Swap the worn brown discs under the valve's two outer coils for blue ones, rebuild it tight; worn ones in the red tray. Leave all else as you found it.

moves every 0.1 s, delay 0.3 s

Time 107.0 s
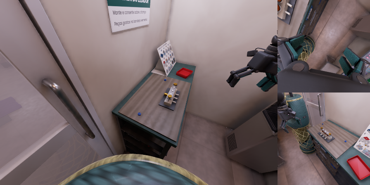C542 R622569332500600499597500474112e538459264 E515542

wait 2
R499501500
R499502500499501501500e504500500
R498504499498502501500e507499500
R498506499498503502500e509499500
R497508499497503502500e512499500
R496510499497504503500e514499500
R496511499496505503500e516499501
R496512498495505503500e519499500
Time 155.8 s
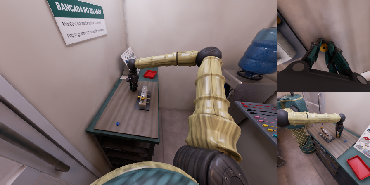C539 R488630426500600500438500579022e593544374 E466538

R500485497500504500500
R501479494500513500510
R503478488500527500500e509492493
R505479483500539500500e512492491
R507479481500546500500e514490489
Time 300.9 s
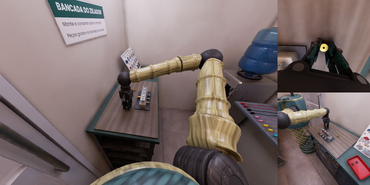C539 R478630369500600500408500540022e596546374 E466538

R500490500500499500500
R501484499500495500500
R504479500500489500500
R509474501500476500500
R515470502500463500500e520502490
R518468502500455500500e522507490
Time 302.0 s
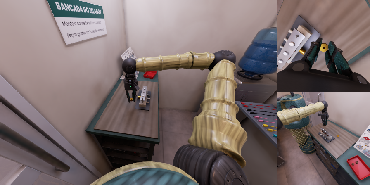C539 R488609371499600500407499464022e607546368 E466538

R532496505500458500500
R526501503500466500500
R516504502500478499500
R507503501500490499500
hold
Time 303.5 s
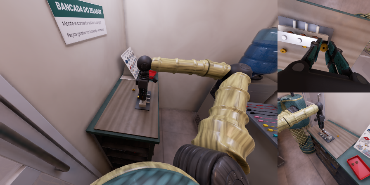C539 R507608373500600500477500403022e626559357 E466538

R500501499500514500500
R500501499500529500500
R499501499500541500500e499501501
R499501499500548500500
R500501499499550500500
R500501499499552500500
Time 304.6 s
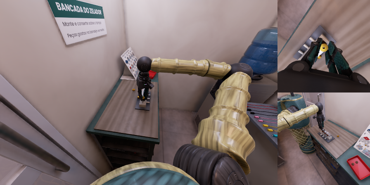C538 R507609373500600501403500478022e626559357 E466538

R500501499499552500500e499500500
R500501499500552500500
R500501499500551500500
R500501499499551500500
R499501499499551500500e500500500
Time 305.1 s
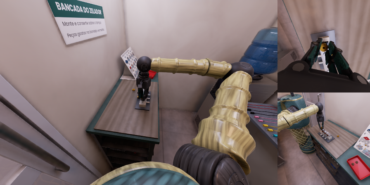C538 R507609373500600500425500567022e626558357 E466538

R499501499499552500500
R499501499499551500500
R500501499499552500500
R500501499499552500500
R500501499499551500500e500500500
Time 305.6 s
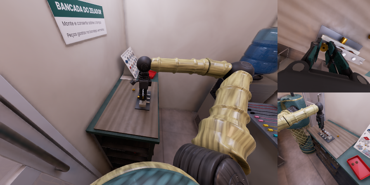C539 R507608373500600500510500599022e626556357 E466538

R499501499499551500500
R499501499499552500500
R499501499499552500500
R499501499499551500500e501501500
R500501499499551501500
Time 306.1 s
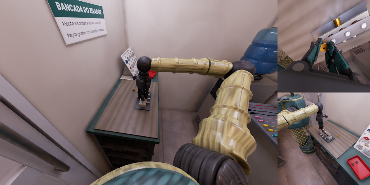C539 R507609373500600501587499550022e626555356 E466538

R500501499500552501500
R499501499500552500500
R499501499499551500500
R499501499499552500500e500500500
R499501499499548500500
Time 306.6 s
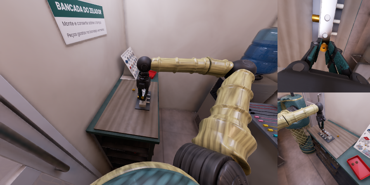C539 R507609373500600500591500458022e626554356 E466538

R500501499500542500500
R499501499500531500500
R499501499499516500500
R499501499499504500515
hold
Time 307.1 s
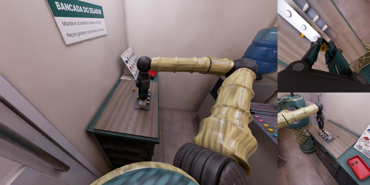C539 R507609373500600501526501403022e626552356 E466538

R499500500500500500500
R500499500
hold
hold
hold
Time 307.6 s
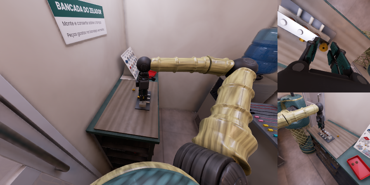C539 R507609373500600500512500401037e626552356 E466538

R499499500500489500500
R499499500500475500500
R500500499500462500500e501505501
R500500499501453500500
R500500500501449500500
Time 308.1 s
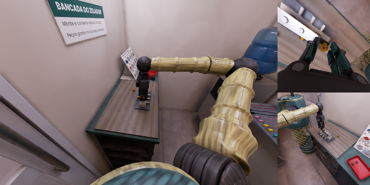C539 R507609373500600500524500403037e626552356 E466538

R499500500500447500500
R499500499500448500500e501504501
R500499499500447500500
R500499500500447500500
R500500500501448500500
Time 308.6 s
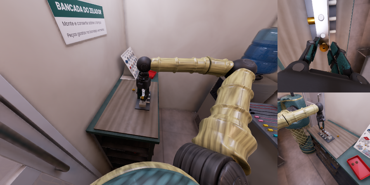C538 R507609373500600500590500457037e626553356 E466538

R499500499501448500500e501505501
R500500499500447500500
R500500500500447500500
R499499500501447500500
R499499499501447500500
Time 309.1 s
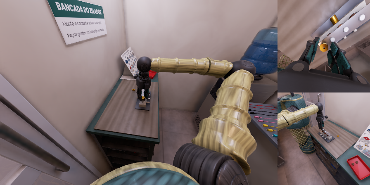C538 R507609373500600500586500551037e626555356 E466538

R499499499500447500500e499505502
R500500500500448500500
R500501500500448500500
R500500499501447500500
R499499499501446500500
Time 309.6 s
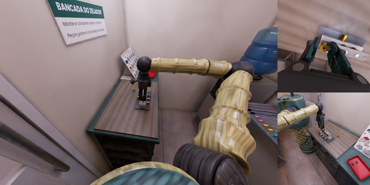C538 R507609373500600500505500600037e626557357 E466538

R500499500500447500500
R500500500500448500500e500504501
R500500500501448500500
R499499499501448500500
R499499499500447500500
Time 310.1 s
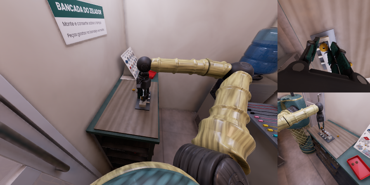C538 R507609373500600500420500560037e626557357 E466538

R499500499500447500500e500504501
R500500500500448500500
R500500500500447500500
R499499499501447500500
R499499499501455500500
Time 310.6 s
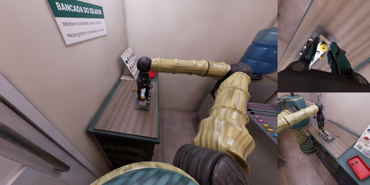C538 R507609373500600500405500467037e626559357 E466538

R500499499500465500500
R500500500500479500500
hold
hold
R499500499500500500475
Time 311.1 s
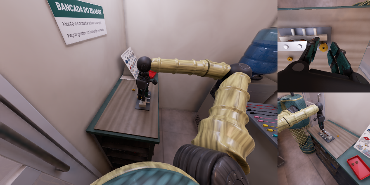C539 R507609373500600500458500409037e626559357 E466538

hold
hold
hold
hold
hold
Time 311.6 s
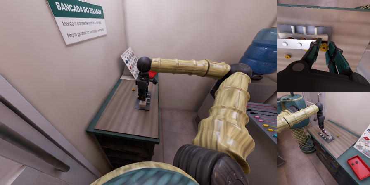C539 R507609373500600500461500408023e626559357 E466538

R500499499500511500500e501503500
R500499499500525500500
R500499499499538500500
R500499499499547500500
R499499499500552500500
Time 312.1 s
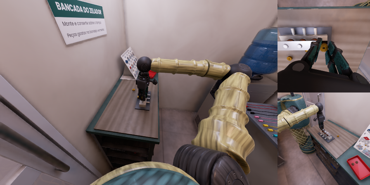C539 R507609373500600500451500413022e626559357 E466538

R499499499500553500500e501500500
R499499500499553500500
R500499500499553500500
R500499499500553500500
R500499499500552500500
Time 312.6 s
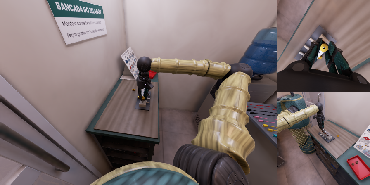C539 R507609373500600500401500483022e626559357 E466538

R500499499500553500500e499500500
R499499499500553500500
R499499499499553500500
R499499499499552500500
R500499499499553500500
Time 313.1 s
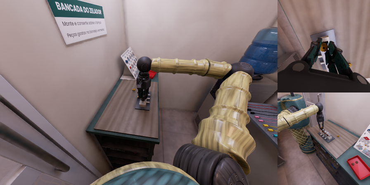C539 R507609373500600500432500573022e626558357 E466538

R500499499499553500500e499500500
R500499499499553500500
R499500499499553500500
R499500499499553500500
R499500499499553500500e500499500
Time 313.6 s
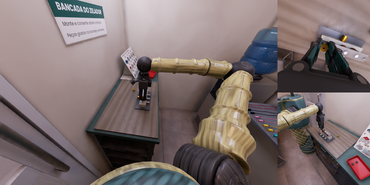C539 R507609373500600501522500598022e626557356 E466538

R499499499499553500500
R500500499499552500500
R499500499499553500500
R499500499499553500500e500500500
R499500499500552500500
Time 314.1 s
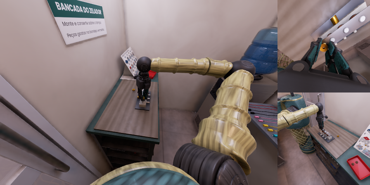C539 R507609373500600500593500536022e626555356 E466538

R499500499500553500500
R499500499500553500500
R499500499499553500500e501500500
R499500499499553500500
R499500499500545500500
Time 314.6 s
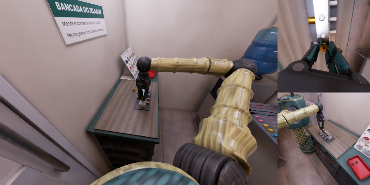C539 R507609373500600500582500443022e626554356 E466538

R499499499500535500500
R499499499500521500500
R499499499500508500515
hold
hold
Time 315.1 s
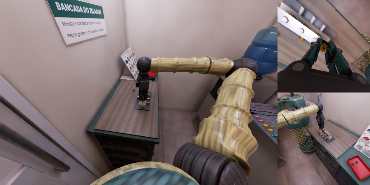C539 R507609373500600500515500401022e626552356 E466538

R500500500
hold
hold
hold
R499499499500489500500
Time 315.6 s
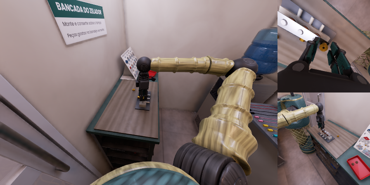C539 R507609373500600500512500401037e626552356 E466538

R499499499500476500500
R500500500500462500500e501505501
R500500500500452500500
R500500500500448500500
R499499500501448500500
R499500499501448500500e501505501
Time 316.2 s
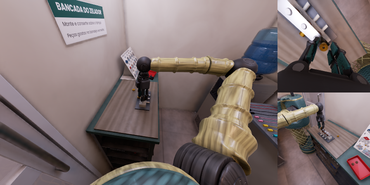C538 R507609373500600500544500410037e626553356 E466538

R500500499500448500500
R500500500500447500500
R500499500500447500500
R499499499500447500500
R499500499501448500500e501505501
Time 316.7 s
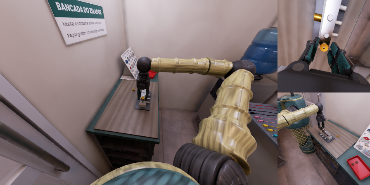C538 R507609373500600500599500485037e626555356 E466538

R500500500501448500500
R500500500500448500500
R499499499500447500500
R499500499500447500500
R500500499501447500500e500505501
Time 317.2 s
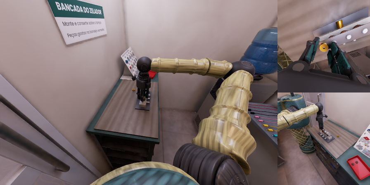C539 R507609373500600500567500574037e626556356 E466538

R500500500501448500500
R500500500500447500500
R499499499500447500500
R499499499501447500500
R500500500501447500500e500505501
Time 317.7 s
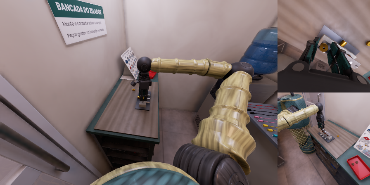C539 R507609373500600500476500597037e626557357 E466538

R500500500500448500500
R500500500500448500500
R499499499501448500500
R499499499501447500500
R499499499500447500500
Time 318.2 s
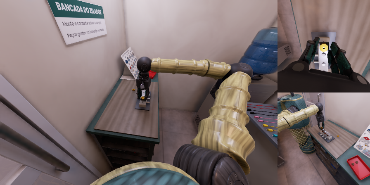C539 R507609373500600500406500534037e626558357 E466538

R500500500500448500500e500505501
R500500500500447500500
R500500499500454500500
R499499499500465500500
R499499499500479500500
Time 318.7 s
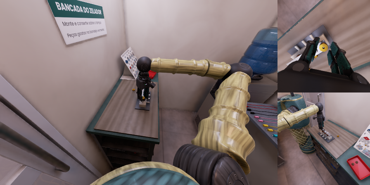C539 R507609373500600500419500442037e626559357 E466538

R500500500
R500500500
R500500500500500500475
hold
hold
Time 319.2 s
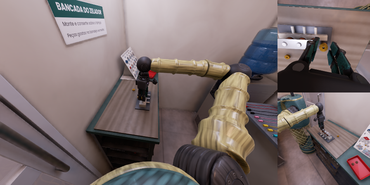C539 R507609373500600500461500408037e626560357 E466538

hold
hold
hold
R499499499500512500500
R499499499500525500500
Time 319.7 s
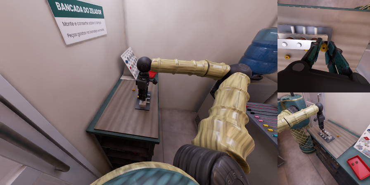C539 R507609373500600500461500408022e626560357 E466538

R499499499500538500500
R499499499500547500500e500501500
R499499499500551500500
R500499500500553500500
R500499500500552500500
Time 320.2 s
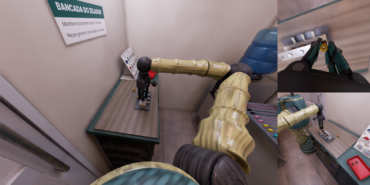C539 R507609373500600500427500432022e626559357 E466538

R499499500499553500500
R499499500499552500500e500501501
R500499500500553500500
R500500499500553500500
R500500499500553500500
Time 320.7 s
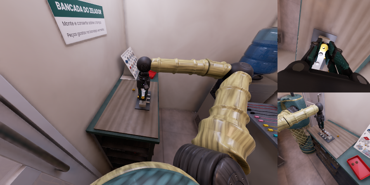C539 R507609373500600500403500522022e626558357 E466538

R500500499500553500500
R500499499499553500500
R500499499499552500500
R500499499499553500500e499500500
R500500499499553500500
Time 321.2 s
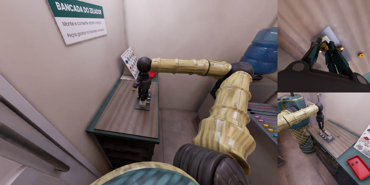C539 R507609373500600501464500593022e626557357 E466538

R500500499499553500500
R500500499499553500500
R500499499499553500500e499499500
R500499499499553500500
R500499499499552500500
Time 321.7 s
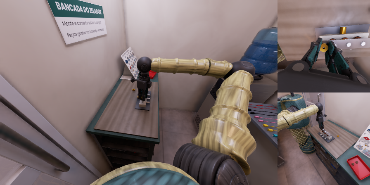C539 R507609373500600501558499582022e626556356 E466538

R499499499499552500500
R499500499499553500500e501499500
R500500499499553501500
R500500499499553501500
R500499499499553500500
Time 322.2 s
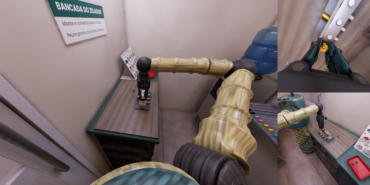C539 R507609373501600501600499498022e626554356 E466538

R499499499499553500500e500499500
R499499499500553500500
R499499499500546500500
R499499499499535500500
R499499499499521500500
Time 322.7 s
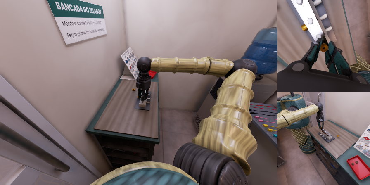C539 R507609373500600500553500416022e626553356 E466538

R499499499500508500515
hold
hold
R500500500
hold
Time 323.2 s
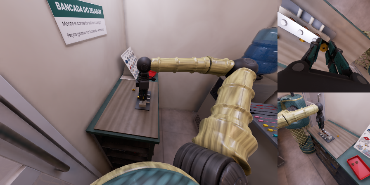C539 R507609373500600501512501401032e626552355 E466538

hold
hold
R499499499500489500500
R499500500500476500500
R500500500500463500500e501505501
R500499500500453500500
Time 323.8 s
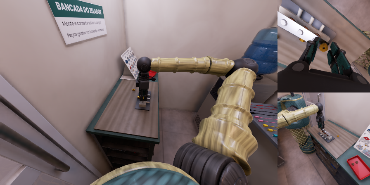C539 R507609373500600500513500401037e626552355 E466538

R500500499500448500500
R499500499501447500500
R499500499501448500500e501505501
R500499500500448500500
R500500500500447500500
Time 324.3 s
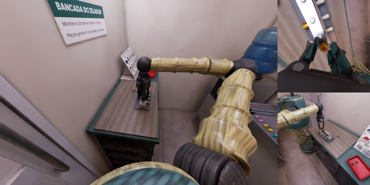C539 R507609373500600500567500426037e626554356 E466538

R500499500500447500500
R499499499501447500500
R499500499501447500500e499505502
R500500499500447500500
R500500500500448500500
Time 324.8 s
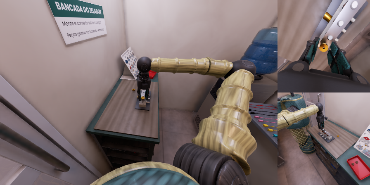C539 R507609373500600500597500524037e626555356 E466538

R500499500501448500500
R499499499501447500500
R499500499500447500500e500503501
R500500500500448500500
R500500500501448500500
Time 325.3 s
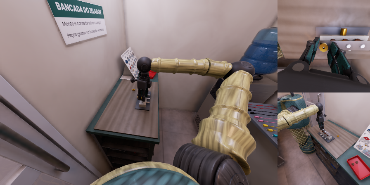C539 R507609373500600500534500594037e626556356 E466538

R500499499501448500500
R499500499500447500500e501504501
R499500500500447500500
R500500500500447500500
R500499499501447500500
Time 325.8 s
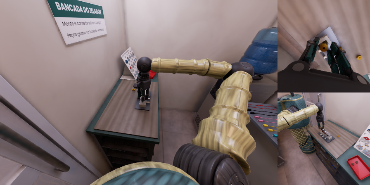C539 R507609373500600500441500581037e626557357 E466538

R499499499501447500500
R499500500500448500500e499505502
R500500500500448500500
R500500500500447500500
R500499499501447500500
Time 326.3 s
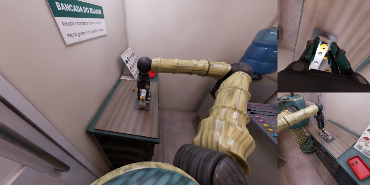C538 R507609373500600500400500496037e626558357 E466538

R499499499501455500500
R499500499500465500500
R500500500500479500500
R500500500500491500500
hold
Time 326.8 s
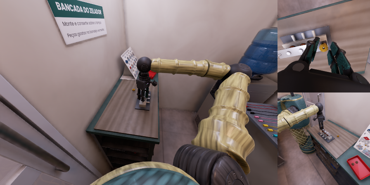C538 R507609373500600500444501417037e626559357 E466538

R499499499500500500475
hold
hold
hold
hold
